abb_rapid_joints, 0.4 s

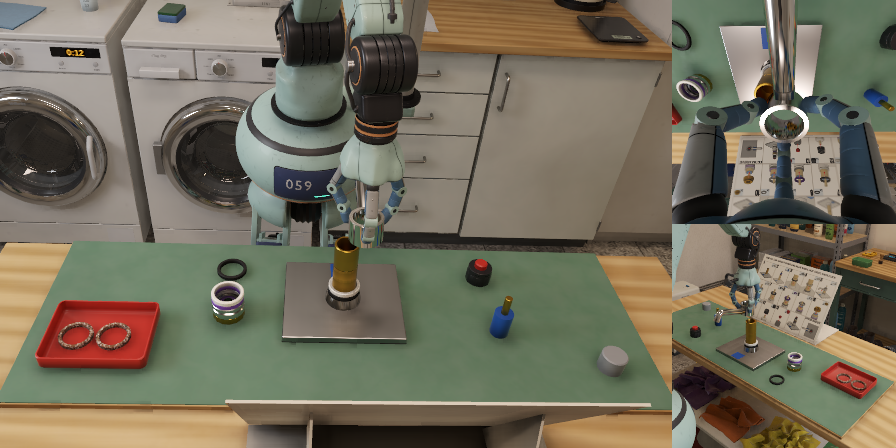R joints -12 15 107 -3 49 -46, 441 89 194, 3 0 -100, 51 86 1, 47, tips 0 -30 146, 28 15 146, -28 16 146. Torso joints 280. Base. Camera 1175 -7 764, -79 5 -62, 3 100 5
MoveAbsJ [-11.7,14.9,107.5,-2.8,48.8,-45.7], vmax, fine, tool0;
g_MoveTo 46.7;
Set_thumb [0.0,-30.1,146.2];
Set_index [27.6,14.8,146.2];
Set_middle [-28.2,16.4,146.1];
Set_torso [280.0];
Set_base [0.0,0.0,0.0];

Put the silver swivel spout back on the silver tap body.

MoveAbsJ [-8.7,14.5,108.5,-2.1,49.6,-50.1], vmax, fine, tool0;
g_MoveTo 31.8;
Set_thumb [0.0,-2.6,133.8];
Set_index [-6.9,-1.7,126.2];
Set_middle [5.3,-4.2,126.1];
Set_base [-0.1,0.0,0.0];
